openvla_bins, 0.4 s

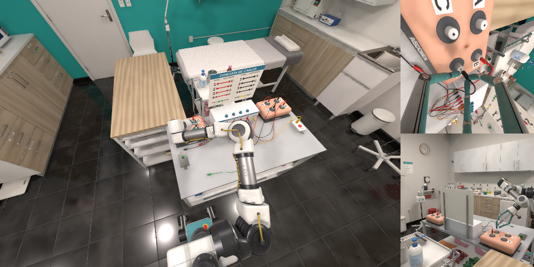R -37 -68 1034, 37 -9 93, 29 -93 -21, 17, tips 0 -26 200, 7 6 200, -8 5 201. Base. Camera 973, 0 -55 -84

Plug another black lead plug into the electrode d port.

127 131 132 128 128 128 4 128 128 128 128 128 128 128 128 128 128 128 128
